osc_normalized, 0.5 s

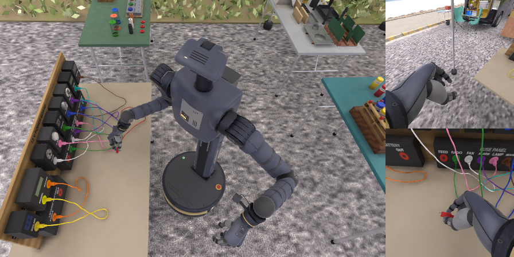R 378 -319 864, 29 46 -84, 49 -82 -28, 2, tips 16 35 124, 16 59 126, 7 45 63, -10 43 56, -22 42 51. L 402 393 1115, 18 -49 -85, -94 -35 0, 14, tips 15 -26 125, 15 -67 125, 7 -43 74, -10 -40 66, -21 -39 60. Base. Camera 625 393 2057, -46 -34 -82, -66 75 6

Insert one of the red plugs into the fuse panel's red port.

[0.325, -0.091, -0.007, -0.028, -0.123, -0.774, 1.00, -0.003, -0.019, 0.009, -0.004, 0.029, 0.007, 0.000, 0.000, 0.007, 0.001, 0.000, 0.008, 0.004, -0.006, 0.006, 0.000, 0.000, 0.000, 0.000, 0.000, 0.000, 0.72, 0.000, 0.000, 0.000, 0.000, 0.000, 0.000, 0.000, 0.000, 0.000, 0.000, 0.000, 0.000, 0.000, 0.000, 0.000, 0.000, 0.000, 0.000]
